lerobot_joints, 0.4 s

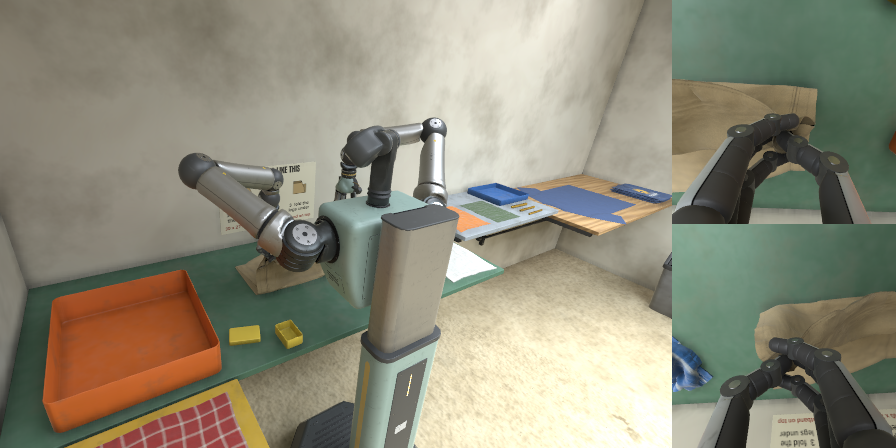R joints 143 35 -122 119 -72 38 78, 448 -179 267, 0 0 -100, 0 100 0, 0, tips 0 0 141, 23 -6 141, 0 15 149, -23 -6 141. L joints 121 35 -116 122 -71 18 83, 446 159 139, 0 1 -100, 2 100 1, 0, tips 0 0 141, 23 6 141, 0 -16 149, -23 5 142. Torso joints 666. Base. Camera -659 634 830, 75 -52 -42, -55 -84 7
{"right_j1.pos": 143.4, "right_j2.pos": 35.0, "right_j3.pos": -121.6, "right_j4.pos": 118.7, "right_j5.pos": -71.6, "right_j6.pos": 37.6, "right_j7.pos": 78.0, "right_grip.pos": 0, "right_thumb_x.pos": 0.0, "right_thumb_y.pos": 0.1, "right_thumb_z.pos": 141.3, "right_index_x.pos": 23.0, "right_index_y.pos": -6.4, "right_index_z.pos": 140.8, "right_middle_x.pos": 0.0, "right_middle_y.pos": 15.0, "right_middle_z.pos": 149.0, "right_ring_x.pos": -23.0, "right_ring_y.pos": -5.7, "right_ring_z.pos": 140.9, "left_j1.pos": 121.4, "left_j2.pos": 34.8, "left_j3.pos": -116.0, "left_j4.pos": 121.8, "left_j5.pos": -71.1, "left_j6.pos": 17.7, "left_j7.pos": 83.0, "left_grip.pos": 0, "left_thumb_x.pos": 0.0, "left_thumb_y.pos": 0.4, "left_thumb_z.pos": 141.2, "left_index_x.pos": 23.0, "left_index_y.pos": 6.5, "left_index_z.pos": 140.9, "left_middle_x.pos": 0.0, "left_middle_y.pos": -15.8, "left_middle_z.pos": 149.4, "left_ring_x.pos": -23.0, "left_ring_y.pos": 5.4, "left_ring_z.pos": 141.6, "t1.pos": 666.5, "forward.pos": 0.0, "left.pos": 0.0, "turn_left.pos": 0.0}

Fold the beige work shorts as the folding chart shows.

{"right_j1.pos": 139.2, "right_j2.pos": 33.0, "right_j3.pos": -123.6, "right_j4.pos": 113.4, "right_j5.pos": -70.5, "right_j6.pos": 34.6, "right_j7.pos": 74.6, "right_grip.pos": 0, "right_thumb_x.pos": 0.0, "right_thumb_y.pos": 14.4, "right_thumb_z.pos": 132.3, "right_index_x.pos": 23.0, "right_index_y.pos": -6.2, "right_index_z.pos": 141.1, "right_middle_x.pos": 0.0, "right_middle_y.pos": -8.1, "right_middle_z.pos": 139.9, "right_ring_x.pos": -23.0, "right_ring_y.pos": -6.0, "right_ring_z.pos": 140.7, "left_j1.pos": 119.7, "left_j2.pos": 33.5, "left_j3.pos": -116.9, "left_j4.pos": 117.2, "left_j5.pos": -70.8, "left_j6.pos": 17.2, "left_j7.pos": 79.6, "left_grip.pos": 0, "left_thumb_x.pos": 0.0, "left_thumb_y.pos": -13.4, "left_thumb_z.pos": 132.6, "left_index_x.pos": 23.0, "left_index_y.pos": 5.8, "left_index_z.pos": 140.8, "left_middle_x.pos": 0.0, "left_middle_y.pos": 7.8, "left_middle_z.pos": 140.0, "left_ring_x.pos": -23.0, "left_ring_y.pos": 5.7, "left_ring_z.pos": 141.4, "t1.pos": 666.5, "forward.pos": 0.0, "left.pos": 0.0, "turn_left.pos": 0.0}
